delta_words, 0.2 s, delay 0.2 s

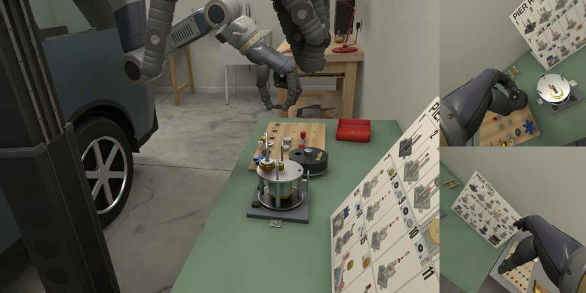R 2 41 251, 0 100 0, 100 0 -8, 96, tips 15 -12 123, 21 106 124, 4 106 125, -13 107 122, -28 104 102. L 114 228 707, 2 100 0, -95 2 30, 21, tips 15 -28 125, 24 -64 125, 7 -66 125, -10 -41 62, -22 -40 56. Base. Camera 1288, -3 42 91, 100 8 0

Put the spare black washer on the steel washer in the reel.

R right 0 L left 34 down 6 near 73 cw 12 close 15t500497499i500500500m500502500r500500500l500500500 B500500500
